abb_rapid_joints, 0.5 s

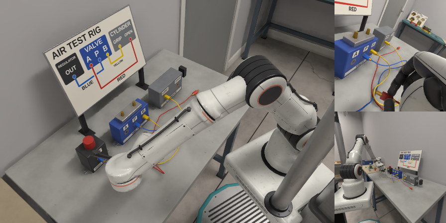R joints -79 35 92 -71 106 121, 324 461 87, 25 -6 -97, 50 -85 18, 0, tips 25 50 155, 26 79 157, 9 64 91, -14 60 81, -31 59 74. Torso joints 530. Base. Camera -209 670 957, 58 -34 -74, -51 -86 0
MoveAbsJ [-78.7,35.1,91.9,-70.7,106.2,120.7], vmax, fine, tool0;
g_MoveTo 0.0;
Set_thumb [24.6,50.5,154.9];
Set_index [25.9,78.8,157.2];
Set_middle [9.3,63.6,91.3];
Set_ring [-14.1,60.4,81.2];
Set_little [-30.9,58.7,73.8];
Set_torso [530.0];
Set_base [0.0,0.0,0.0];

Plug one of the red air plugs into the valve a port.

MoveAbsJ [-72.7,35.0,97.3,-68.9,101.9,128.0], vmax, fine, tool0;
Set_thumb [27.6,70.0,144.4];
Set_index [29.9,59.8,145.2];
Set_middle [9.3,63.7,89.6];
Set_ring [-14.7,61.0,80.1];
Set_little [-30.3,58.7,73.7];
